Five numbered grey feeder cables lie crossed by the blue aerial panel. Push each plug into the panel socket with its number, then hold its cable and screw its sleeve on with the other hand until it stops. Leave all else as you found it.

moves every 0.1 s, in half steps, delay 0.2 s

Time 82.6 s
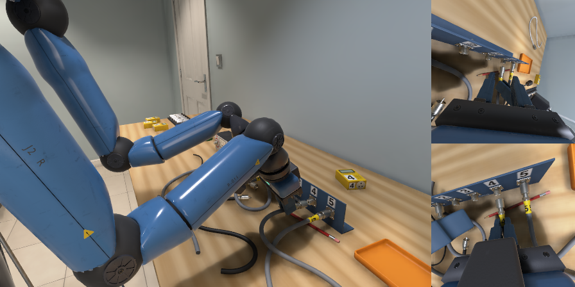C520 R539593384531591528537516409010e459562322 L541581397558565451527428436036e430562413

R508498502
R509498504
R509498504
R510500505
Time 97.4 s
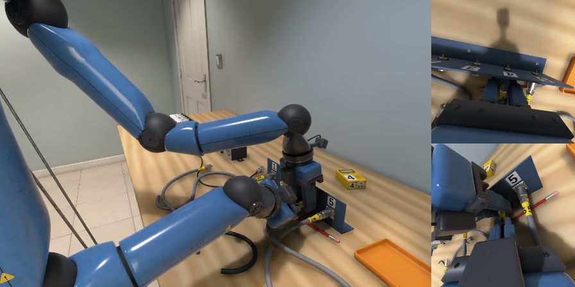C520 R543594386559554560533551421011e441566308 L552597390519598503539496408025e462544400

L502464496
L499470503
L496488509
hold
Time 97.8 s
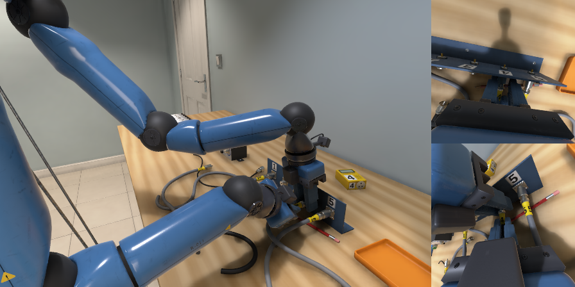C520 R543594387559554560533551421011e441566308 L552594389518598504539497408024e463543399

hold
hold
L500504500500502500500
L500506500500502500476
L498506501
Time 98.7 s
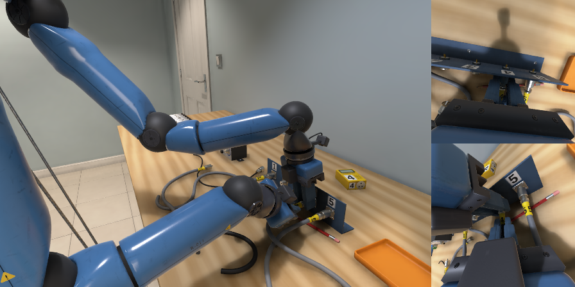C520 R543594387559554560533551421011e441566308 L552594390518598504538496408018e463544399

L499500503504500502500
L499500503522500510500
L499500505543500516500
L499500505549500519500
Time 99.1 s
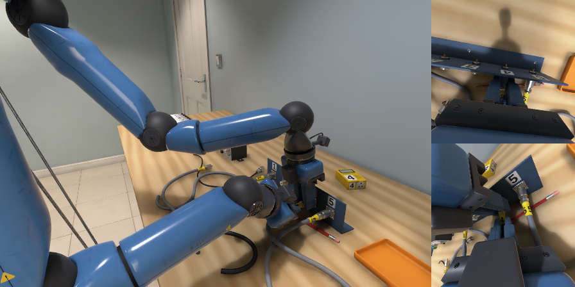C520 R543594387559554560533551421011e441566308 L552594390517598506538499408018e463544399

L500502504545500520510
L500500504531500512506
L500498504512500504500
hold
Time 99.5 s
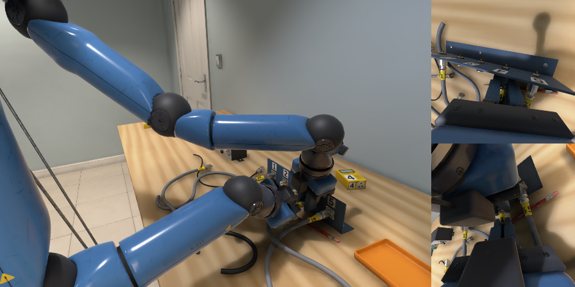C520 R543594386559554560533551421011e441566308 L552594390503592540536536414018e473531390

hold
L499500498
hold
hold
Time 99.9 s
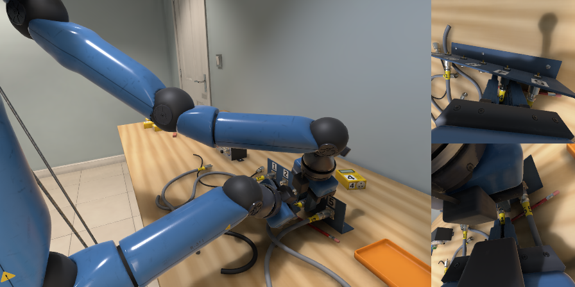C520 R543594387559554560533551421011e441566308 L552594391502591542536538415024e475528388

hold
R501500502500500500514 L500500500500500500503
hold
R500500500
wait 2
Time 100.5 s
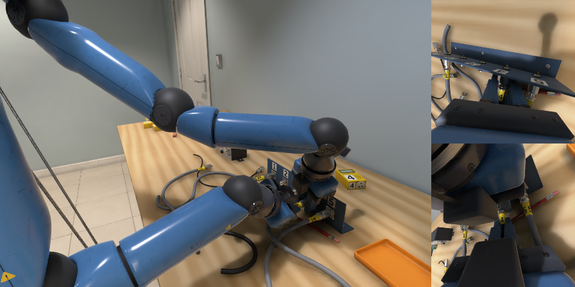C520 R543594387559554560533551421011e441566308 L552594391502591542536538415024e475528388

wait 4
L500498500
R499498498
R494490494 L498488497491500496500
R487480487 L495474491476500491500
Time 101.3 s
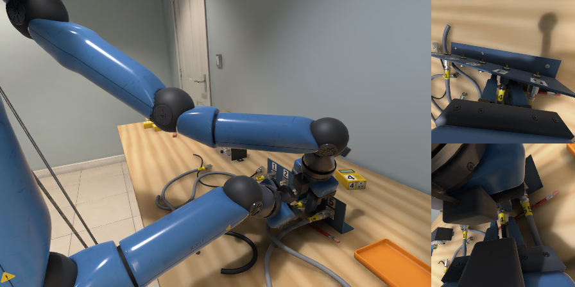C520 R543594387559554560533551421025e441566308 L552594391502591542536538415027e475528388

R481466484500500500503 L489464502466498486509
R476444484498500501500 L485454530465494484500
R469438500494498506500 L481448558465490484500
R461456540486496515500 L481450577467488487500
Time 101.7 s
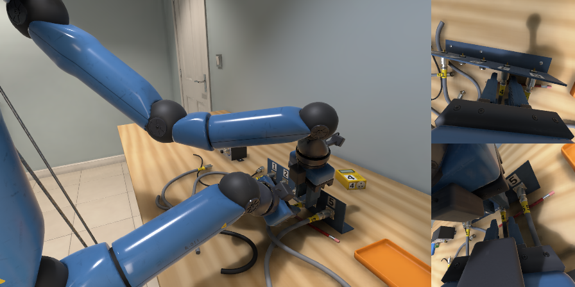C520 R540589384559554560533551421025e439566306 L551589390508596527538522410027e468537393

R456478573478494522500 L482456586472486489500
R455490583475494524500 L484462589474486488500
R455496583474494523500 L483466592475486485500
R453500584472496519500 L481470593474484483500
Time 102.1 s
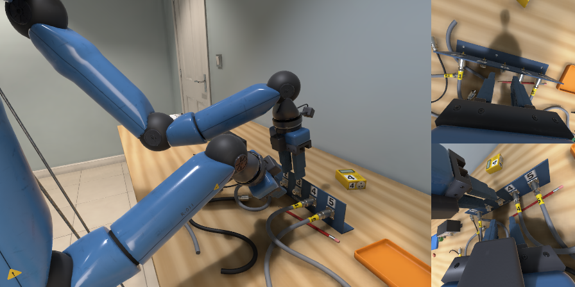C520 R532580391551565556531547417028e443566310 L547578405518598504547495412036e461546406

R452504583471498518500 L480476594475484482500
R452510580472500515500 L481482596478482478500
R454516579472502512500 L482490597478482476500
R457520580473504509500 L483496599480482475500
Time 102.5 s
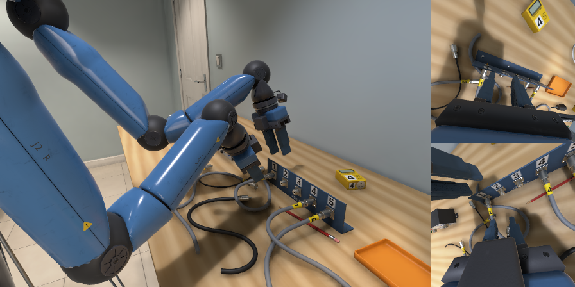C520 R522580410539583541527532409028e454562327 L543571426531594488555472421036e454550419

R459524576474506507500 L483504599482482474500
R461526570474506504500 L484512598482482474500
R466522560478506502500 L483516596485482474500
R476516545484504500500 L483518592487482475500
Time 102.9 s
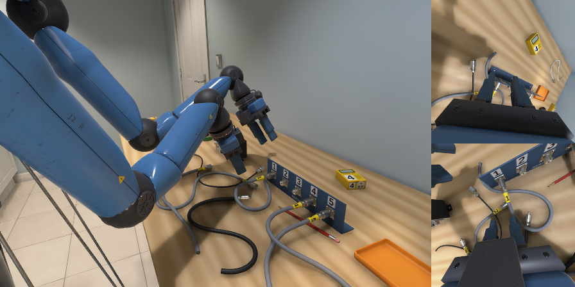C520 R512585427533592521522514403028e459554347 L539571448551584479557449435036e444554428

R484510528490502499500 L486518581490482476500
R493504511 L489514560493486481500
L494508536496492489500
R501500497501500502500 L498502515499496494500
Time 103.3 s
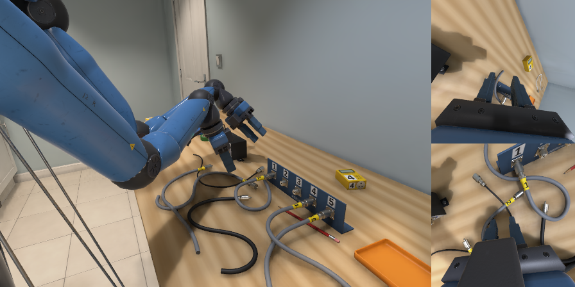C520 R507589438534594507518500402028e459546360 L536574469568570479554432450036e435557434

hold
R500498500500500500500
R500498500 L500500500
B500500504
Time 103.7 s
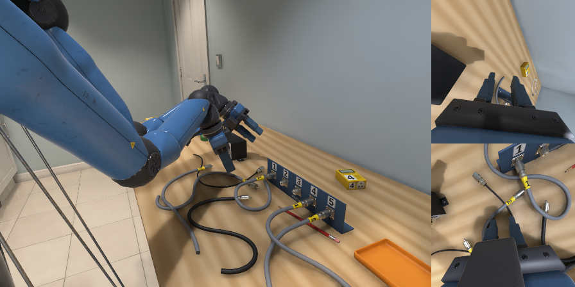C520 R507589438533594507518501402028e459546360 L535576474573565480551428453036e433557434

B500501515
B501501531
B501501546
B501501556
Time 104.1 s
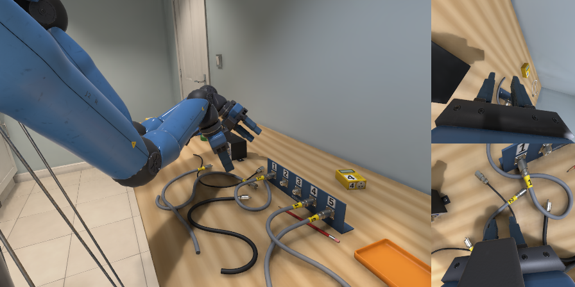C520 R505589440533594507520501402028e459546361 L533576476573565482552428454036e432557435

B501501559
B501501554
B501501542
B500501526
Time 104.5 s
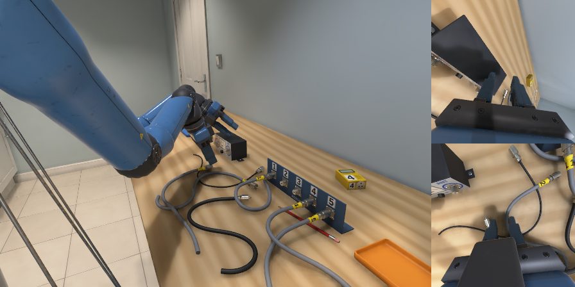C520 R489589456532594512536500407028e457546371 L511576497575565494559428463036e418557440

hold
hold
hold
hold
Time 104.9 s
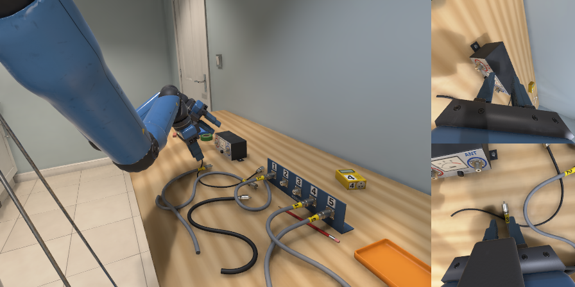C520 R480589464531594515543500410028e454546376 L497576506576565500562428468036e410557441

hold
R499514494501498497500
R498528489501496495500
R498532489501496495500
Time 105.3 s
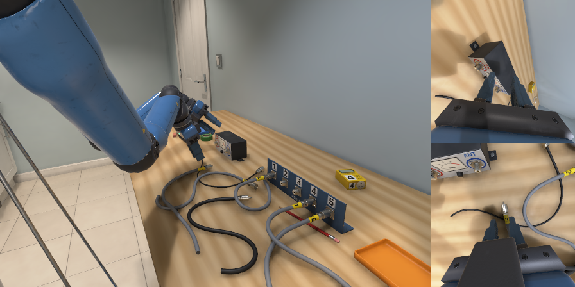C520 R480589463530594515543500410028e455546376 L498576506576565500562428468036e410557441

R499532491
R500530496
R499528498
R500516500
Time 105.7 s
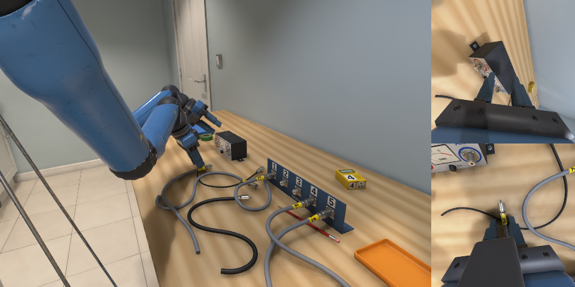C520 R480596461533593517545500411028e454548372 L498576505576565500562428468036e410557441

hold
R500498500502500499500
R500500500502500499472
hold
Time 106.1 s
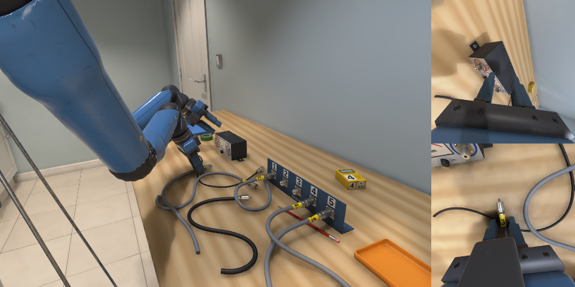C520 R480600461533593516545500411028e454549372 L498576506576565500562428468036e410557441

hold
hold
hold
hold
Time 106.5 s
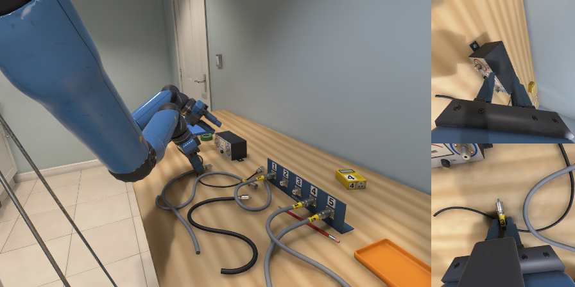C520 R480600461534593517545500411011e453549372 L498576505576565500562428468036e411557441

hold
hold
R502482496
R504462495501502497500
R509450495504504495500
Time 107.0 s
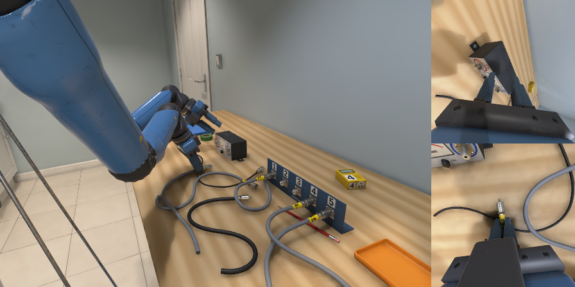C520 R480600461534593517545500411010e453549372 L498576506576565500562428468036e410557441

R512442493505506492500
R518430487504508491500
R522416482507512489500
R527410479508514486500
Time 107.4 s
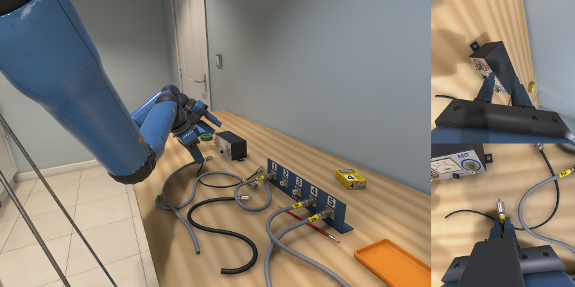C520 R482589460537591518543501410010e453550371 L498576506576565500562428468036e410557441

R530410477507514484500
R531410474508514481500
R531412470506514480500
R532416460505514481500
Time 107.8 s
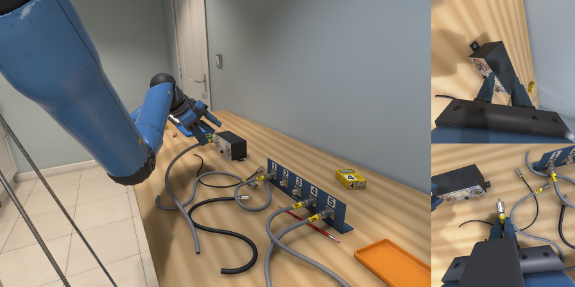C520 R488570456548586520535502406010e453550370 L498576506576565500562428468036e410557441

R533424450504512479500
R531438435501508478500
R527452421497506479500 L502500496
R523472411493504481500 L506500480500504500500
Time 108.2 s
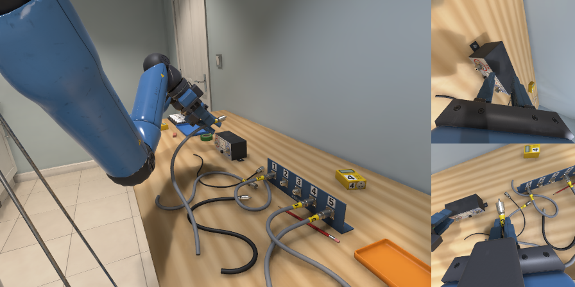C520 R495552447562576519526503403010e453551369 L498576506576565500562428468036e410557441

R523492407491502485500 L515500458500508500500
R533506408486498488500 L526502435500514500500
R543514413480496491500 L534504417500518500500
R558518425476498496500 L538504407500520500500
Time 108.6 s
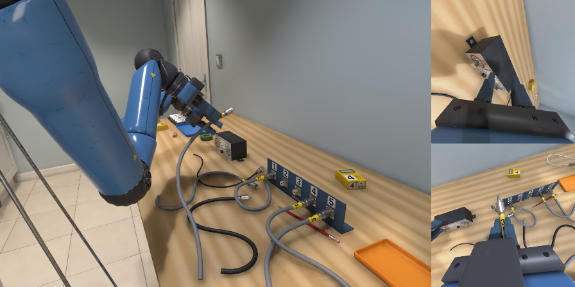C520 R500545428572568514523496403010e452557359 L500576501576565498561428466036e411558439

R572522441469498500500 L540504404500520500500
R580524459467494503500 L540506404500522500500
R585528470466494506500 L537506403500522500500
R580538473472492512500 L537504403497520499500
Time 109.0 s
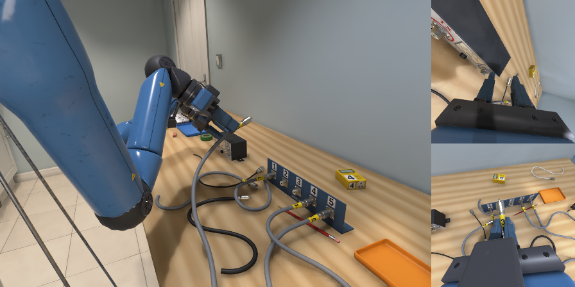C520 R513549411574567504525478406010e456561349 L508577481575565487556428458036e411560432

R568550473483490518500 L537504403497520499500
R546566472501492525500 L539504402500522500500
R524582469517494532500 L538504400500522500500
R502590468529496536500 L536504401500522500500
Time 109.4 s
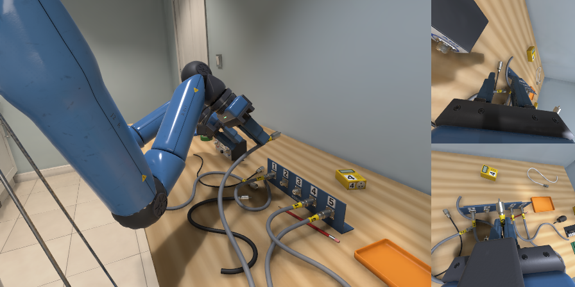C520 R530558405568573495534462414010e463560348 L516578460571565475548428450036e413561427

R486588473538498536500 L537504403500520500500
R483578480537502531500 L537502403499520498500
R486566485534504529500 L535502404499520498500
R492558491530504522500 L534504409500520500500
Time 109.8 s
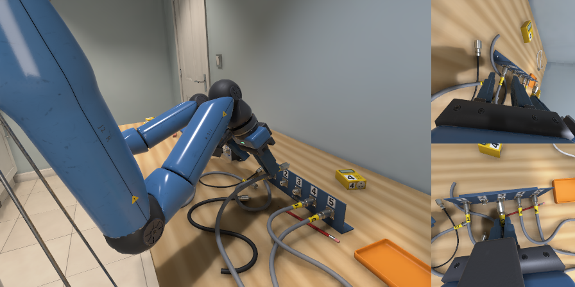C520 R532577399547588512542490410010e462564336 L525579437566566464540429442036e417560423

R500552496525502518500 L534504417500520500500
R510538501514500512500 L525504433498514501500
R518520506506500506500 L515500456500510500500
R513508506 L506500480
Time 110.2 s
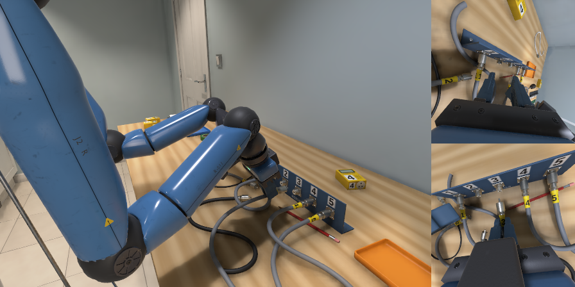C520 R531590396532590531539518410010e458565327 L533580417560566454530428437036e423559419

L501498495
hold
hold
L500500500
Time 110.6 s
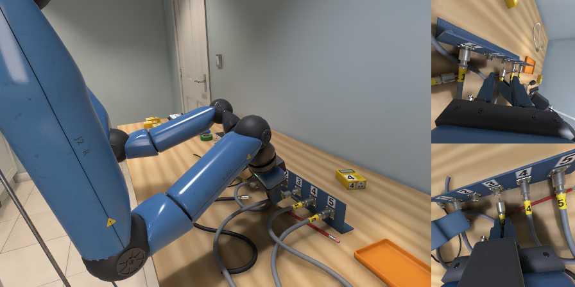C520 R534593397529590533538521410010e459565328 L535581411558566451527428436036e425558418

hold
hold
R501500497
hold
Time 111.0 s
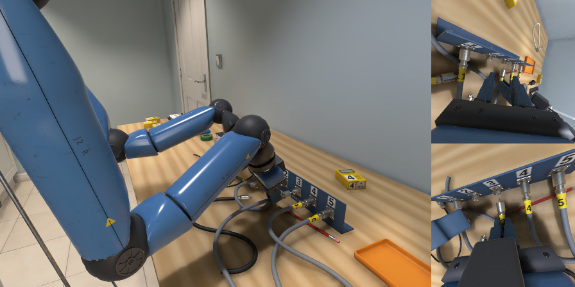C520 R534593397530590533538521410010e459565328 L535581411558566451527428436036e425558418

hold
hold
R500498500
R499498503498498504500
R499496503496496509500
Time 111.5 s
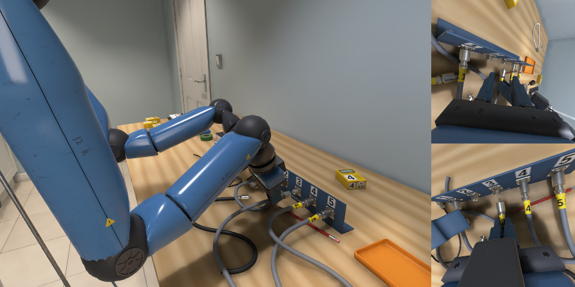C520 R534593397530590533538521410010e459565327 L535581411558566451527428436036e425558418

R501496502496496509500
R503498501497498507500
R505500501
R505500501
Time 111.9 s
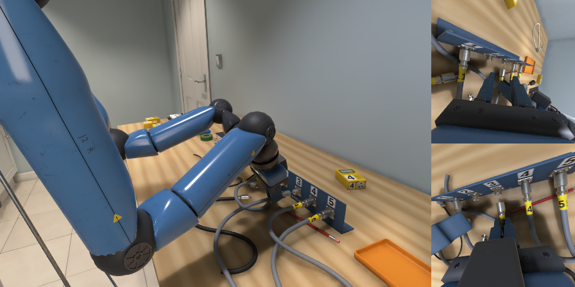C520 R534593398525592532538521410010e462565330 L535581411558566451527428436036e425558418

R507498503
R507498503
R508500502
R509500504
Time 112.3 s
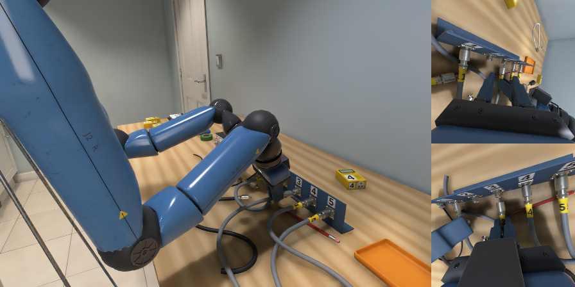C520 R535593398523592531538521410010e464564331 L535581411558566451527428436036e425558418

R512498504
R515498505
R515500505
R518498506
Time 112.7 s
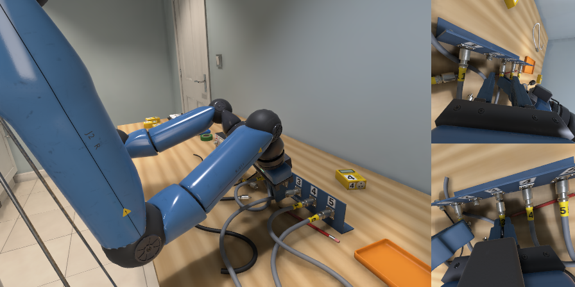C520 R536593399523592531538521410010e465564332 L535581411558565451527428436036e425558418

R519498508
R519498508
hold
R512498504
